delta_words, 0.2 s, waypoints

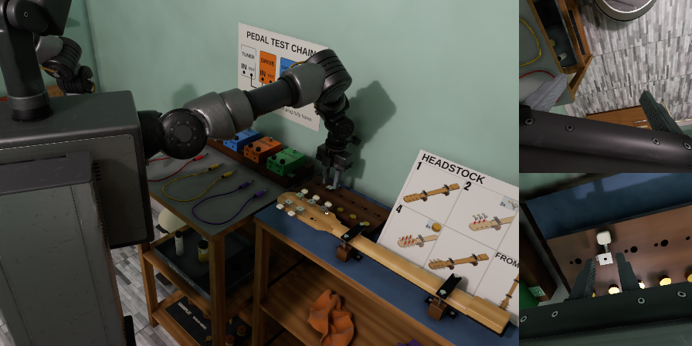R 260 767 1182, 0 100 0, 71 0 -71, 32. L -477 618 1103, 0 100 0, -94 0 -33, 110. Base. Camera 829, 2 53 85, 100 -3 0

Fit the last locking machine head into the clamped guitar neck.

R down 15 tipaway 0 L right 0 B500500500
